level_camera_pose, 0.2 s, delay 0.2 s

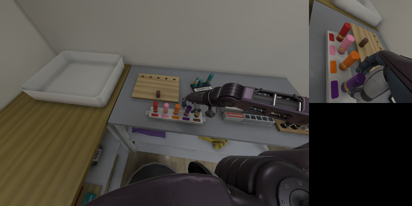R 165 449 288, -5 100 -2, -67 -2 74, 32, tips 13 16 104, 20 62 106, 5 61 105, -8 34 54, -18 34 48. Head -14 54. Camera 525, 0 81 58, 100 0 0
R541612322495600498433498574032t500500500i500500500m500500500r500500500l500500500 E500500

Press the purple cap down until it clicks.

R538604325499600499433500574032t500499500i500501500m500501500r500500502l500499502
